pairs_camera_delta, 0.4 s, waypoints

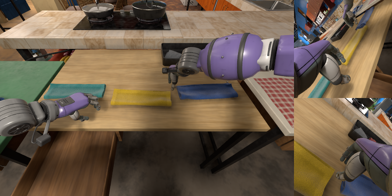R 123 -67 635, 0 66 75, -4 -75 66, 32, tips 15 23 125, 21 71 125, 4 70 125, -12 71 122. L -218 57 508, 12 41 91, -64 73 -24, 40, tips 15 -19 124, 21 -74 126, 4 -74 125, -13 -75 122. Base. Head 0 49. Camera 1307, 0 -66 -75

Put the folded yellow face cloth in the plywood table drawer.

R: position x=+0 y=+0 z=+0 grip=+1 thumb thumb_x=+0 thumb_y=+0 thumb_z=+0 index index_x=+0 index_y=+0 index_z=+0 middle middle_x=+0 middle_y=+0 middle_z=+0 ring ring_x=+0 ring_y=+0 ring_z=+1 | L: position x=+20 y=-65 z=+45 rotation rx=-1.5 ry=+14.5 rz=+23.3 thumb thumb_x=+0 thumb_y=+0 thumb_z=+0 index index_x=+0 index_y=+0 index_z=+0 middle middle_x=+0 middle_y=+0 middle_z=+0 ring ring_x=+0 ring_y=+0 ring_z=+0 | head pan=+0.1 tilt=+0.0
